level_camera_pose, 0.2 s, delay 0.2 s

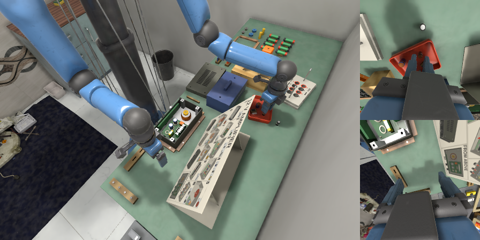R -157 638 274, 0 100 0, 72 0 -69, 94. L 331 723 514, 0 100 0, -83 0 -56, 21. Base. Camera 780, -8 83 55, 100 9 0
R461660319500600500572500431094 L583681378500600500417500444021 B500500500

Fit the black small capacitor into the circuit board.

R461659319 L591678369507600493425501434025
